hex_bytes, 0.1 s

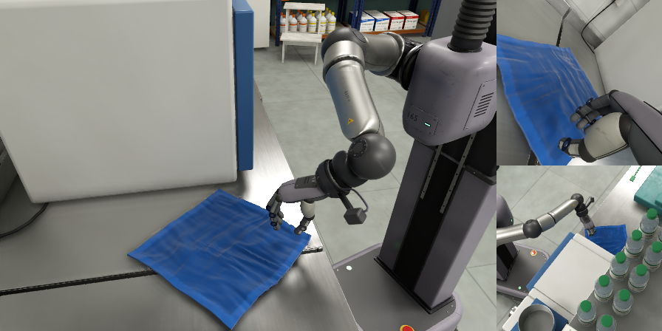R 70 492 479, -11 99 -1, -94 -10 32, 24, tips 13 21 105, 18 58 106, 3 57 105, -11 58 102. Camera 1437, 0 60 80, 100 0 0

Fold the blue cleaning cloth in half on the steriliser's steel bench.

7DA7C38348257FF842B3A800800800800800800800800800800800800
